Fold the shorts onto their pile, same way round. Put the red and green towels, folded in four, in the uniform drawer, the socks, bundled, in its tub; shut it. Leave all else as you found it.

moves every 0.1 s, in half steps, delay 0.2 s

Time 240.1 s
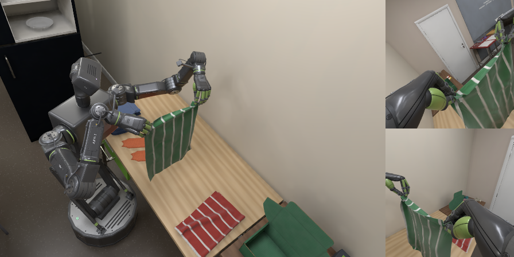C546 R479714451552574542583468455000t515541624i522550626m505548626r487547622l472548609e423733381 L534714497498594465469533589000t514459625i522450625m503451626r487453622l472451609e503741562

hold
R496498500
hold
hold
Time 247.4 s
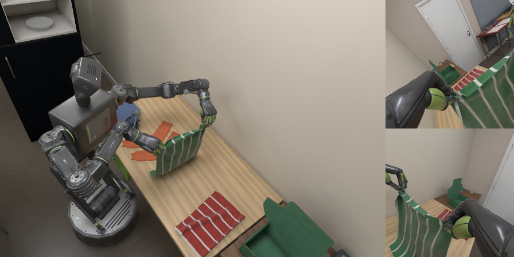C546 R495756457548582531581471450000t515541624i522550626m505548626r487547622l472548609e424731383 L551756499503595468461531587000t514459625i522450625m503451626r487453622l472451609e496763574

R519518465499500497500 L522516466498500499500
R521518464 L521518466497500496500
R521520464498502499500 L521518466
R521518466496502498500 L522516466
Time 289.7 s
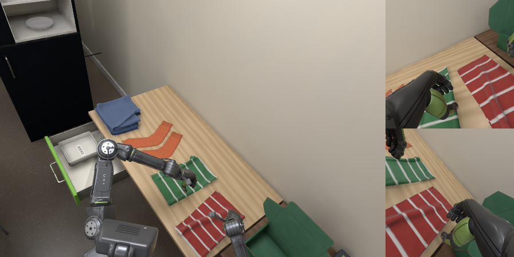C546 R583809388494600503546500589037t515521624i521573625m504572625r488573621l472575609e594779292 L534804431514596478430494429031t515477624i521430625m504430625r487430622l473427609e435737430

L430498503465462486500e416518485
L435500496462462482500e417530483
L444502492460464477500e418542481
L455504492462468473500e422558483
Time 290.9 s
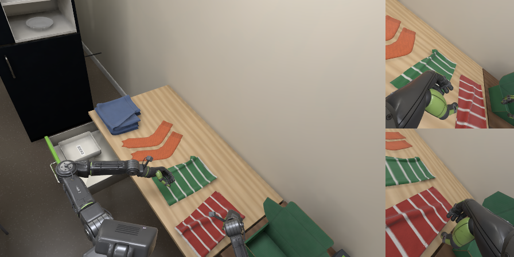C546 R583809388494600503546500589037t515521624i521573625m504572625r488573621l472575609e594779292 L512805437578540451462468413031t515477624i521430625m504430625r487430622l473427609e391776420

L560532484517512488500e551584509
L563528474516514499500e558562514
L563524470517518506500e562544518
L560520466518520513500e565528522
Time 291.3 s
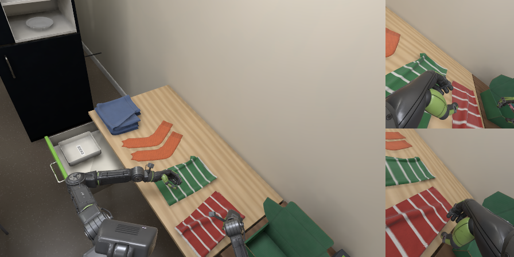C546 R583809388494600503546500589037t515521624i521573625m504572625r488573621l472575609e594779292 L523812438581531450452485414031t515477624i521430625m504430625r487430622l473427609e399799421

L556518465521520516500e566516524
L555512464523522517500e568506525
L551508462525524518500e570498524
L548504463526524519500e570490524
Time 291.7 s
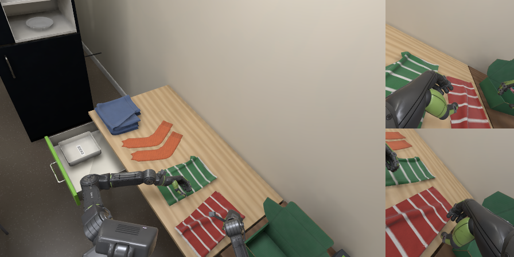C546 R583809388494600503546500589037t515521624i521573625m504572625r488573621l472575609e594779292 L537818431570544443440492420031t515477624i521430625m504430625r487430622l473427609e414806426

L545504466526522519500e569484523
L541500469529522518500e568476521
L536496470531522519500e564470519
L531494477531520519500e563466516
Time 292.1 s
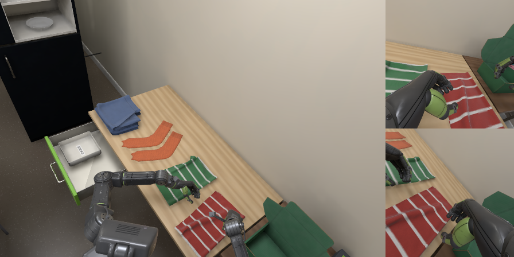C546 R583809388494600503546500589037t515521624i521573625m504572625r488573621l472575609e594779292 L547821423551564443427497432031t515477624i521430625m504430625r487430622l473427609e429804431

L526494481532520517500e558464514
L522492486530518516500e555462510
L519490489530516516500e551458509
L516488494530514516500e546460506
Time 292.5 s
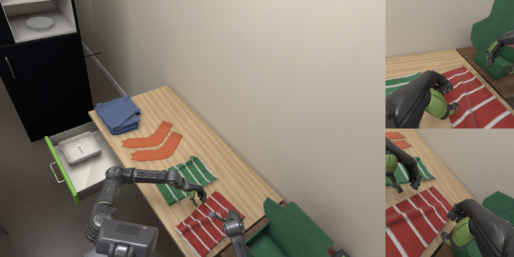C546 R583809388494600503546500589037t515521624i521573625m504572625r488573621l472575609e594779292 L554821419532582453417501444031t515477624i521430625m504430625r487430622l473427609e442796435

L512486497528512515500e540462503
L509486500525510512500e537462502
L505486503524508511500e530464501
L505486504522508510500e527468499
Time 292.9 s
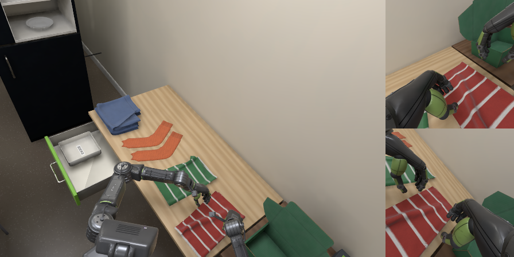C546 R583809388494600503546500589037t515521624i521573625m504572625r488573621l472575609e594779292 L557820418516594470411501454031t515477624i521430625m504430625r487430622l473427609e452788436

L503486504520506509500e525468498
L503488504516504508500
L500488504513504506500
L500490504511504505500
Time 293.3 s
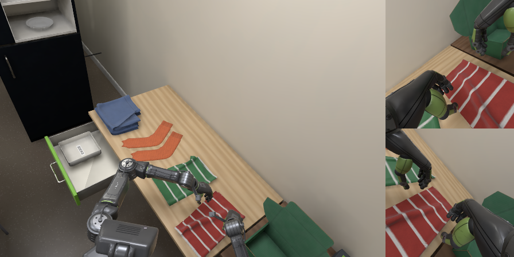C546 R583809388494600503546500589037t515521624i521573625m504572625r488573621l472575609e594779292 L558817420507599485408501460031t515477624i521430625m504430625r487430622l473427609e458780437

L499494502507502503500
L498496499
hold
hold
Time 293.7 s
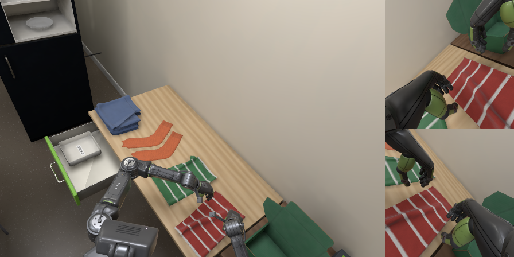C546 R583809388494600503546500589037t515521624i521573625m504572625r488573621l472575609e594779292 L558816421503600493407500462031t515477624i521430625m504430625r487430622l473427609e460777436

R498510499t500491500i500509500m500509500r500509500l501507500 L499508497t500510500i500490500m500490500r500490500l500490500
R499526502 L499520497t500511500i500489500m500488500r500489500l500491500
R500542504i500507500l500506500 L502532496r500490500e505510498
R501554507t500497500l499504500 L502542496i500496500l500496500e501512498
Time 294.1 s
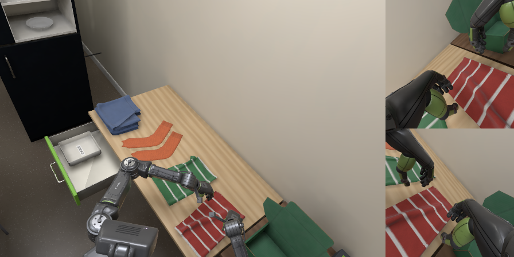C546 R583811388494600503546500589045t515517624i521577625m504577625r488577621l473578609e594779292 L558817421503600493407500462040t515481624i521425625m504425625r487425622l473422609e460778436

R501558507 L503544495
R501558507 L501546494
R500558504 L500546496
R500556504 L500544496
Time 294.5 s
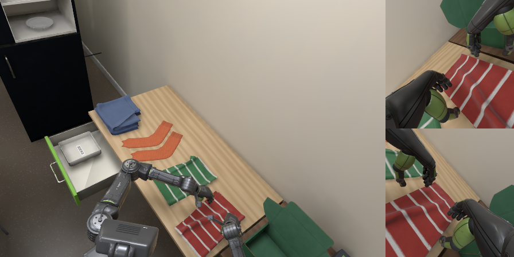C546 R584823390494600503546500589054t515512624i521581625m504581625r488582621l472584609e594784292 L559827420503600493407500462054t515487624i521419625m504418625r487418622l472416609e460781436

R499558506 L501544494502500501500
R501556507 L503544495
R500544504 L502536496
R501530503 L499524497
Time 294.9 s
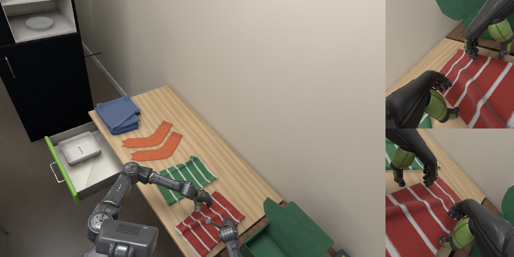C546 R584836391494600503546500589054t515512624i521581625m504581625r488582621l472584609e592791292 L559837420502600494407500462054t515488624i521419625m504418625r487418622l472416609e461786435

R499514502 L499510497
hold
hold
L498498499
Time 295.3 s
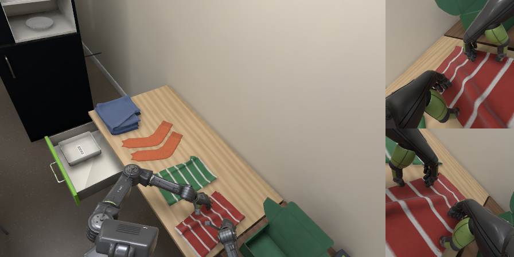C546 R584842392494600503546500589054t515512624i521581625m504581625r488582621l472584609e591795293 L560842419502600494407500462054t515488624i521419625m504418625r487418622l472416609e461789434

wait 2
R498500499 L498500499
R498504499 L499502497
R498506499 L499504497
R499506497 L499506497
R499504497 L498506499
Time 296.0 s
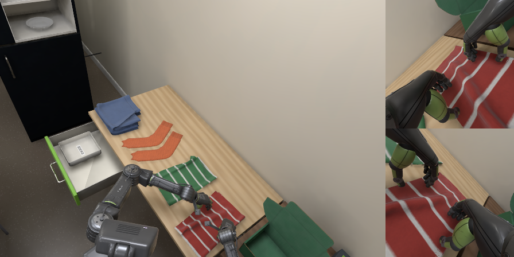C546 R584843392494600504546500589054t515512624i521581625m504581625r488582621l472584609e591795293 L560842419502600494407500462054t515488624i521419625m504418625r487418622l472416609e461790434

R498504499 L498506499
R498506499 L499504497
R496508498 L499504497
R496508498 L499504497
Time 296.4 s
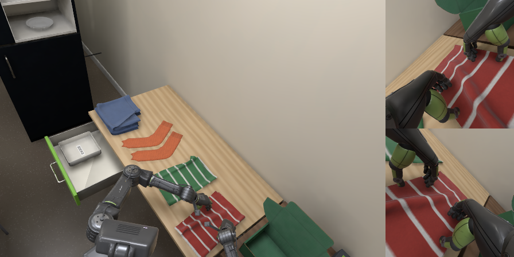C546 R584844392494600504546500589054t515512624i521581625m504581625r488582621l472584609e591796293 L560844419502600494407500462054t515488624i521419625m504418625r487418622l472416609e461791434

R496508498 L499506497
hold
L500500500
R497508496497500501500t500501500
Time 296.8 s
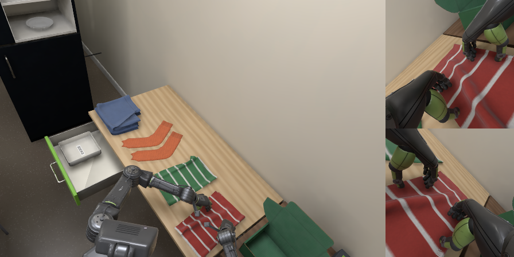C546 R584845392494600504546499589054t515512624i521581625m504581625r488582621l472584609e590797293 L560846419502600494407500462054t515488624i521419625m504418625r487418622l472416609e462791434

hold
hold
Rm501501501 L498500499
L499502497
Rm501502502 L499506497
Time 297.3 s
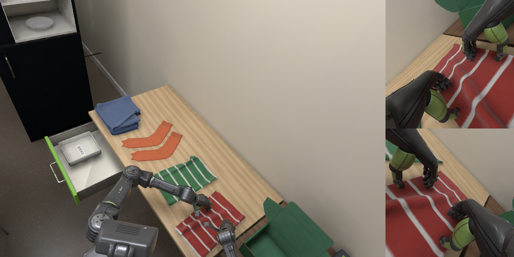C546 R584845393494600504546499589054t515512624i521581625m504581625r488582621l472584609e590797293 L560846419502600494407500462054t515488624i521419625m504418625r487418622l472416609e462792434

Rt500502500 L498506499
Rm500502502 L498508499
Lm500500501
Rt500500501
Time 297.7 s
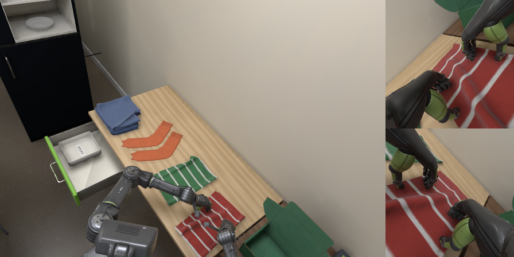C546 R584845392495600504546499589054t515512624i521581625m504581625r488582621l472584609e590797293 L560847419503600494407500462054t515488624i521419625m504418625r487418622l472416609e462792433

Rt500499500 Lt501499501
hold
Lm499499501
hold
Rt500505500i500495500m500495500r500495500l500495500 Lt500495500i500505500m500505500r500505500l500505500
hold
Rt500505500i500495500m500495500r500495500l500495500 L496508498i500505500m500505500r500505500
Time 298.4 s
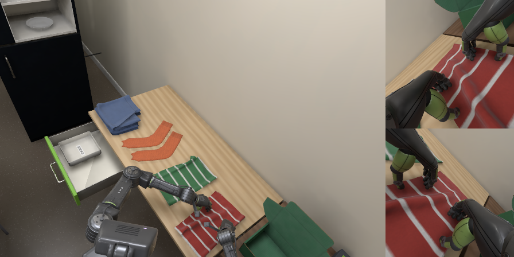C546 R584845392495600504546499589054t515512624i521581625m504581625r488582621l472584609e590797293 L560846419503600494407500462054t515488625i521419625m504419625r487418622l472416609e462792433

Rt500504500i500495500m500495500r500495500l500495500 Li500505500m500505500r500505500l500505500
R497508496t500504500i500495500m500495500r500495500l500495500 Li500505500m500505500r500506500l500505500
Rt500504500i500495500l500495500 Lt501500500i500505500m500505500r500506500l500505500
Rt500505500i500495500m500496500r500496500l501495500 Li500505500m500505500r500506500l500505500
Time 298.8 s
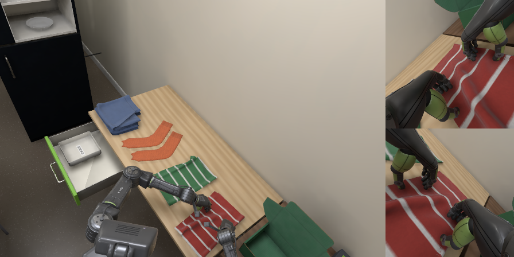C546 R584845393494600504546499589044t515516624i521574625m504576625r488575621l472577609e590797293 L560846419503600494407500462046t514487625i521426625m504424625r487425622l472423609e462792433

Ri500495500m500496501r500496500l501495500 L498506499i500505500m500505500r500506500l500505500
Rt500505500i500495500m500496501r500496500l500495500 Li500505500m500505500r500506500l500505500
Rt500506500i500495500m500496501r500496500l500495500 Li500505500m500505500r500506500l500505500
Rt500506500i500495500m500495500r500496500l500495500 L496508498i500505500m500505500r500506500l500505500
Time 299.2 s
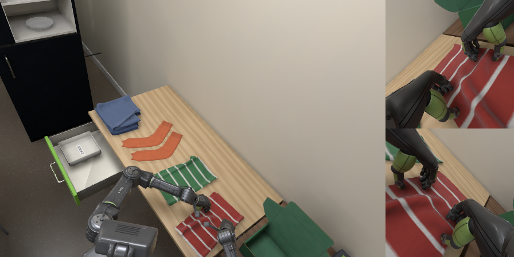C546 R584845393494600504546499589036t515519625i521568625m504572625r488570621l473571609e590797293 L560846419503600494407500462041t514488625i521432625m504430625r487432622l472429609e462792433

Rt500506500i500495500m500495500r500496500l500495500 Li500505500m500505500r500506500l500505500
Rt500506500i500495500m500495500r500496500l500495500 Li500505500m500505500r500506500l500505500
Rt500507500i500494500m500496501r500496500l500495500 Li500505500m500505500r500506500l500505500
Rt500507500i500494500m500496501r500496500l500495500 Li500505500m500505500r500506500l500505500
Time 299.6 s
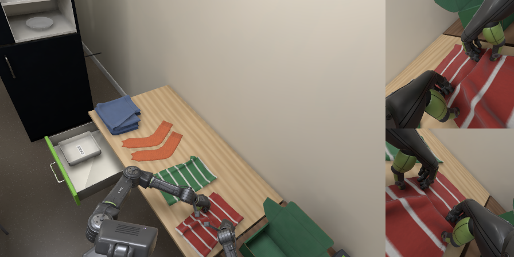C546 R584845393494600504546499589027t515523625i521563626m504567625r488565621l472564609e590797293 L560846419503600494407500462036t514487625i521438625m504435625r487440622l472435609e462792433

Rt500507499i500494499m500495500r500496500l500495500 Li500505500m500505500r500506499l500506500
R500510496t500507500i500494500m500495500r500496500l500495500 Li500506500m500505500r500506499l500506500
Rt500507500i500494500m500495500r500496500l500495500 Li500506500m500505500r500506500l501506500
Ri500495500m499495500r500496500l500495500 Li500506500m500505500r500505500l501506500
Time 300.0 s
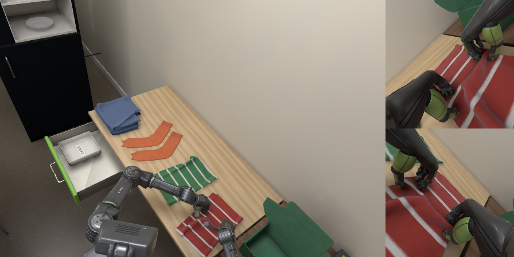C546 R584845393494600504546499589015t515530625i521556625m504563625r488560621l472558609e590797293 L560846419503600494407500462030t514488625i521444626m504440625r487447622l472442609e462792433

Rt500507499i500493499m499495500r500496500l500495500 Li500506499m500505500l500506500
R500510496t500503499i500493498m500495500r500496500l501495500 Li500506499m500505500
Rm500495500r500496500 Lm500505500
R500508496i500498499m500494500r500495500 L496510500m500505500
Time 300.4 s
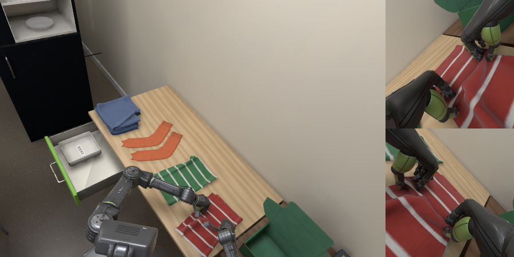C546 R584845393494600504546500589008t515532626i521552626m504558625r488556621l472552609e590797293 L560846419503600494407500462024t514487625i521450625m504446625r487453621l472449610e462792433

R498508495t500504499m500494500r500495500l500499500 Lm500505500
Rm500494500r500495500 Lt501499500m499505500
Rt501519495i499492497m500497498r500496500 L494508499t502475496i499504498m500503498
Rt503532487i498484493m501494496 Lt504460490i498512494m500506496
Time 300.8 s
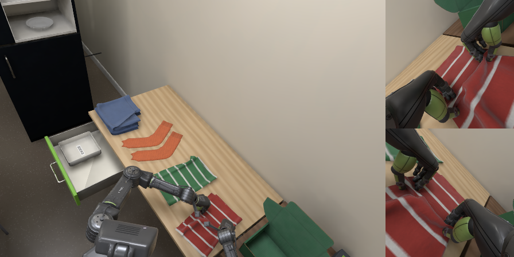C546 R584845393494600504546499589005t515532625i522551626m504552626r488550622l473549609e590797294 L560846419503600494407500462020t514488625i521454624m505451625r487453621l472451609e462792433

Rt505542478i497478489m501491494 L496508500t505452483i498518491m501508495
R500508496i498477489 Lt504464485i498516491m501508496
Rt505539479 Lt504465484i497518490m501509496
L496508500t504463484m501509496
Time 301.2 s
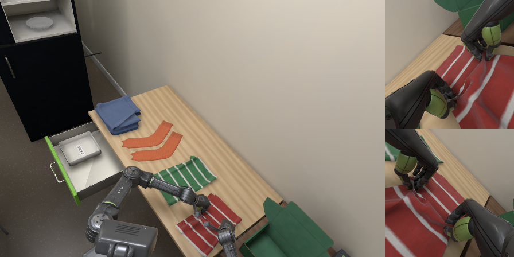C546 R584845393494600504546500589000t515536624i520551626m504552625r488547622l472549609e590797293 L560847419503600494407500462000t516470623i521455624m504454623r487453621l472451609e462792433

R500510496t505540479i498476488m501489495
L496510498t504463483m501509495
hold
Lt504462483
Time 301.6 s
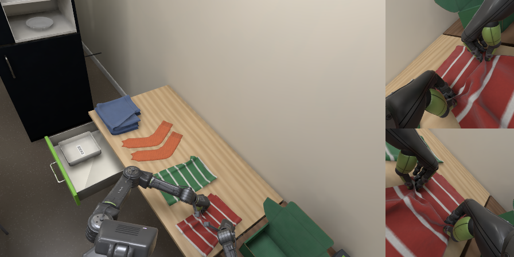C546 R584845393494600504546499589000t515536625i521551626m505552625r488547622l472549609e590797293 L560847419503600494407501462000t516469623i521454624m505454624r487453621l472451609e462792433

R499508497 L496508500t504462482
hold
L497510501
hold
L496508500
hold
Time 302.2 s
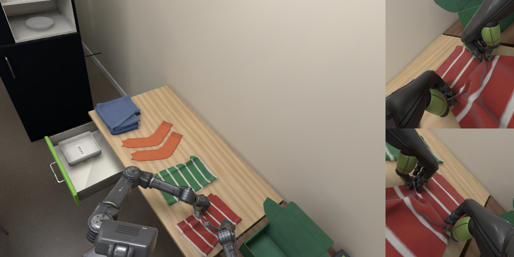C546 R584845393494600504546499589000t516536625i521551626m505553625r488547622l472549609e590797293 L560847419503600494407500462000t516469624i521454624m503455624r487453621l472451609e462792433

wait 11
R499500497 L496500500
R499490497 L496490500
R499474497m500488494 L497474501
R500458496 L497458501
R500452496 L496452498
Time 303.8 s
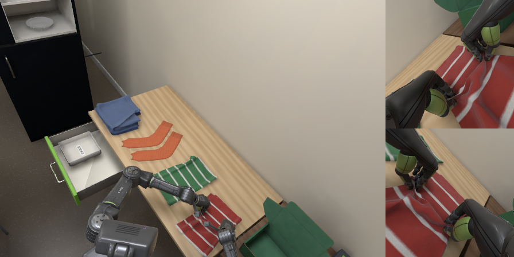C546 R584844393494600503546500589000t516537625i521551626m505553626r488547622l472549609e590796294 L560846419502600494407500462000t516469624i521454624m503455624r487453621l472451609e462792433

R499454497 L496452498
R500454500 L497454501
R500454500 L500456500
R498456499 L500456500
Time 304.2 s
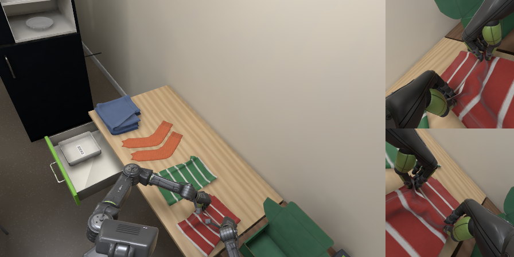C546 R584835392494600503546500589000t516537624i521551626m506553626r488547622l472549609e592793293 L560837419503600494407500462000t516469624i521454624m503455624r487453621l472451609e461788434

R499454497 L498456499
R499454497 L498454499
R501456498 L498454499
R501456498 L498456499
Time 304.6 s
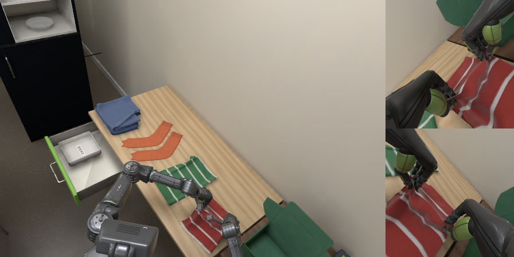C546 R584826392494600503546500589000t516537624i521551626m506553626r488547622l472549609e592788294 L560828419502600494407500462000t516469624i521454624m503455624r487453621l472451609e462784435

R501454498 L498456499e504476502
R499456497e504474506 L498454499e504472500
R499456497e503474504 L496454500
R501454498e501474507 L496454500
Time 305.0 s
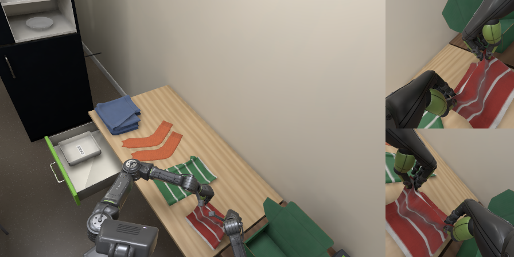C546 R584816392494600503546500589000t516537624i521551626m506553626r488547622l472549609e593784295 L560818419503600494407500462000t516468624i521454624m503455624r487453621l472451609e462779435

R501454498 L498454499
R501456498 L498456499
R501456498 L498458499
R499464497 L497466501
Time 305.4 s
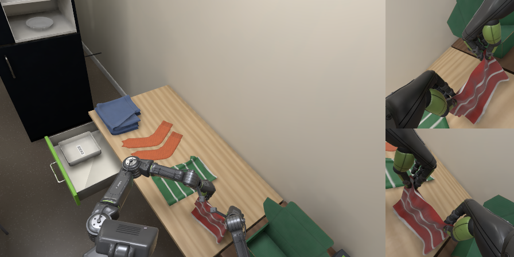C546 R584807392494600503546500589000t516537624i521551626m506553626r488547622l472549609e593778296 L559808419503600494408500462000t516468624i521454624m503455624r487453621l472451609e463774436

R499474497 L498474499
R499486497 L498486499
hold
hold
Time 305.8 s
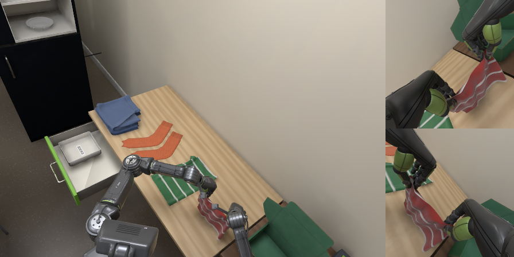C546 R584799392494600503546500589000t516537624i521551626m506553626r488547622l472549609e593775297 L560801419503600494408500462000t516468624i521454624m503455624r487453621l472451609e464771435

hold
hold
hold
hold
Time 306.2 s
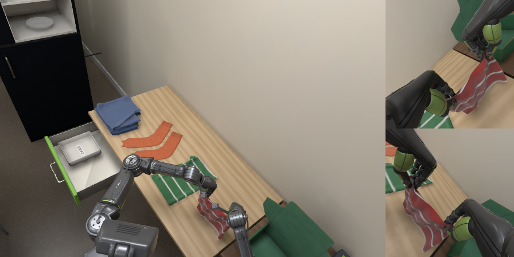C546 R584799392494600503546500589000t516537624i521551626m506553626r488547622l472549609e593775298 L560800419502600494408500462000t516468624i521454624m503455624r487453621l472451609e464770435

hold
hold
hold
hold
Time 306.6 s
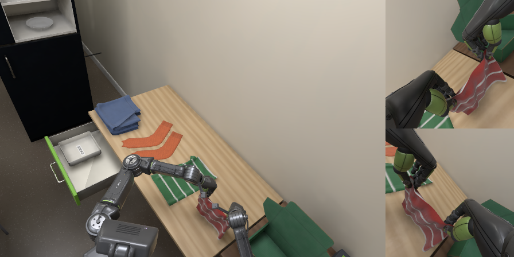C546 R584799392494600503546500589000t516537624i521551626m506553626r488547622l472549609e593774298 L560800419502600494408500462000t516468624i521454624m503455624r487453621l472451609e464770435

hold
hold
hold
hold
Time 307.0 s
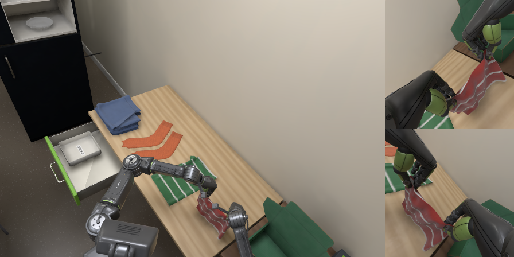C546 R584799392494600503546500589000t516537624i521551626m506553626r488547622l472549609e593774298 L560800419502600494408500462000t516468624i521454624m503455624r487453621l472451609e464770435

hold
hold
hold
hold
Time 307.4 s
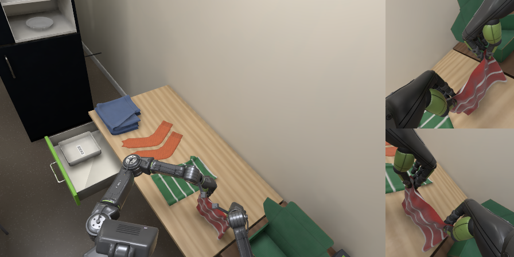C546 R584799392494600503546500589000t516537624i521551626m506553626r488547622l472549609e593774298 L560800419502600494408500462000t516468624i521454624m503455624r487453621l472451609e464770435

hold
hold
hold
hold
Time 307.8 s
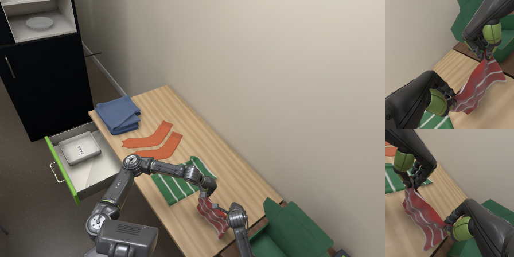C546 R584799392494600503546500589000t516537624i521551626m506553626r488547622l472549609e593774298 L560800419502600494408500462000t516468624i521454624m503455624r487453621l472451609e464770435

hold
B496503499
B487509498
L492496498500500500500 B475517497
